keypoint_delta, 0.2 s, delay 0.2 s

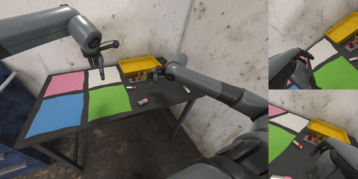R 100 416 499, -28 95 -13, -27 5 96, 24, tips 17 18 123, 26 74 125, 6 43 74, -13 40 67. L -168 286 447, 0 100 0, 38 0 -92, 71, tips 17 13 122, 29 -105 124, 6 -44 75, -13 -40 67. Base. Camera 1310, 0 68 74, 100 0 0

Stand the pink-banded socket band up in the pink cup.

R505527467450467464443473471t500500500i500500500m500500499r500500500 L500500500501500496498500504t500500500i500500500m500500500r500501500
